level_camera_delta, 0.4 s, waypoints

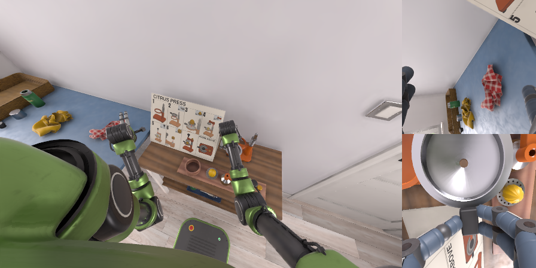R 147 724 475, -3 100 -5, -34 -6 -94, 15, tips 0 -16 144, 12 17 147, -12 16 146. L -406 571 505, -39 34 86, 14 94 -31, 126, tips 0 75 145, 12 -74 147, -12 -74 147. Base. Camera 911, 0 79 62, 100 0 0

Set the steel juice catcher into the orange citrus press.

R554511586500500499485t500529484i500474487m500475488 L499501501 B500500500
